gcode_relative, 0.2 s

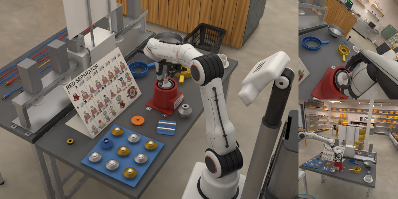R 475 -498 932, -1 -1 -100, -22 -98 1, 65, tips 22 23 177, 34 109 178, 9 110 178, -14 57 93, -31 56 84. Base. Camera -19 950 2086, 29 -71 -65, -93 -38 0

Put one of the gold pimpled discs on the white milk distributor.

G91 G1 X0.1 Y1.0 Z20.9 A0.0 B0.0 C0.0 S65.6
